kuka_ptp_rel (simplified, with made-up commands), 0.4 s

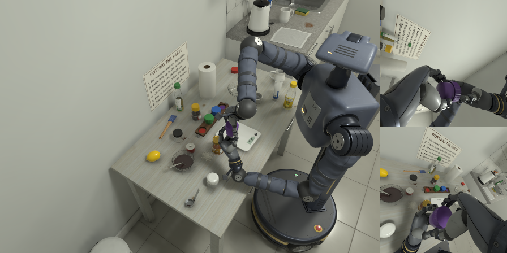R joints 122 -3 -109 86 112 -109 158, 462 1 1081, 0 0 -100, 15 -99 0, 68, tips 15 5 125, 24 88 126, 6 88 126, -10 40 66, -21 39 59. L joints 11 4 -23 86 151 -62 28, 464 2 1045, -28 -25 93, -67 74 0, 41, tips 14 -17 124, 24 -72 126, 6 -75 125, -10 -43 56, -22 -42 50. Torso joints 677. Base. Camera 644 790 1957, 0 -68 -73, -99 8 -7

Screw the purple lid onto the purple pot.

R: PTP_REL {A1 2.34, A2 9.78, A3 2.77, A4 18.82, A5 -18.30, A6 14.69, A7 -29.26}
R: GRIP(68.5)
R: SET_little({little_x -0.4, little_y -0.3, little_z 1.0})
L: PTP_REL {A1 0.16, A2 -0.12, A3 0.00, A4 -0.57, A5 0.02, A6 -0.26, A7 -0.15}
L: GRIP(26.5)
SET_torso({t1 1.3})
